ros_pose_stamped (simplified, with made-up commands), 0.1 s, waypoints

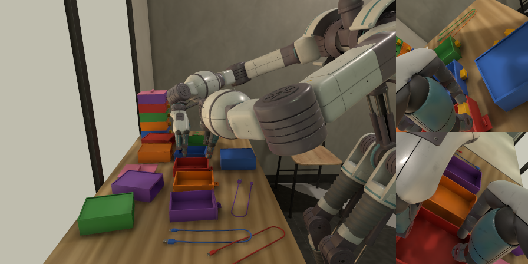R 683 -59 97, -2 0 -100, 1 100 0, 3, tips 21 41 153, 24 75 155, 9 54 93. L 578 -70 83, 12 -4 -99, -3 100 -4, 9, tips 21 -37 153, 24 -78 154, 9 -55 79. Base. Camera 591 970 509, 3 -95 -31, -100 -2 -3
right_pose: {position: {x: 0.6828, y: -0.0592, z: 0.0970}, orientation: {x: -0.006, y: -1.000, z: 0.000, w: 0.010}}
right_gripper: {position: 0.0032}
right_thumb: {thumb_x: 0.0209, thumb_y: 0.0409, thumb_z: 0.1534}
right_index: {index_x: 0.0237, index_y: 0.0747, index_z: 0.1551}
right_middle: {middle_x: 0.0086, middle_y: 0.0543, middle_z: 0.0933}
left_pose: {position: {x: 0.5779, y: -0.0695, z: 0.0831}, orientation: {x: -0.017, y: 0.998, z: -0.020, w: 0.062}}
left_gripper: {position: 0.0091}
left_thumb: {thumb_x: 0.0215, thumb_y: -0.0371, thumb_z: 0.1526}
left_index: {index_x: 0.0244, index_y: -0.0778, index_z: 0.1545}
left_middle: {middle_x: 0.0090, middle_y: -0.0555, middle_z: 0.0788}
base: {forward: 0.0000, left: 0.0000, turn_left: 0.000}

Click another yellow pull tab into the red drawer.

right_pose: {position: {x: 0.6835, y: -0.0604, z: 0.0961}, orientation: {x: -0.006, y: -1.000, z: 0.000, w: 0.010}}
right_gripper: {position: 0.0030}
right_thumb: {thumb_x: 0.0208, thumb_y: 0.0411, thumb_z: 0.1533}
right_index: {index_x: 0.0235, index_y: 0.0746, index_z: 0.1551}
right_middle: {middle_x: 0.0086, middle_y: 0.0542, middle_z: 0.0937}
left_pose: {position: {x: 0.5830, y: -0.0395, z: 0.0809}, orientation: {x: -0.017, y: 0.998, z: -0.018, w: 0.060}}
left_gripper: {position: 0.0000}
left_thumb: {thumb_x: 0.0282, thumb_y: -0.0834, thumb_z: 0.1303}
left_index: {index_x: 0.0323, index_y: -0.0331, index_z: 0.1306}
left_middle: {middle_x: 0.0090, middle_y: -0.0555, middle_z: 0.0787}
base: {forward: -0.0007, left: 0.0000, turn_left: 0.000}
